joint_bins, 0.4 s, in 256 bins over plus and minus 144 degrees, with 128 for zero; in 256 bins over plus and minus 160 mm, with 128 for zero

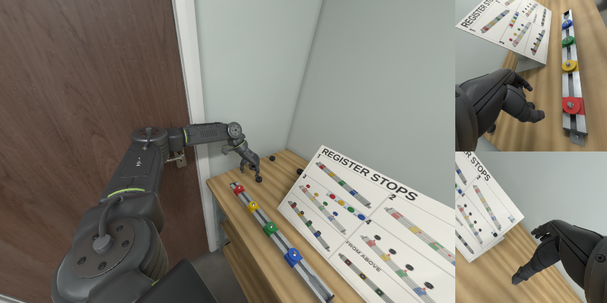R joints 155 74 -126 124 -89 78 -132, 435 -295 312, 0 0 -100, 100 0 0, 81, tips 13 -10 103, 18 89 104, 3 90 105, -11 90 102, -24 88 86. L joints 88 67 -97 82 124 -63 -64, 525 345 93, -1 0 -100, -38 93 1, 31, tips 12 -9 104, 12 -69 106, 5 -36 62, -8 -34 56, -18 -33 50. Torso joints 680. Base. Camera 114 63 548, 58 59 -57, 71 -70 0

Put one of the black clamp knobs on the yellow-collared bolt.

128 128 128 128 128 128 128 255 128 128 128 128 128 128 128 128 128 128 128 128 128 128 128 125 121 127 120 128 134 133 96 128 128 128 128 128 128 128 128 128 128 128 128 128 128 128 129 128 128 128
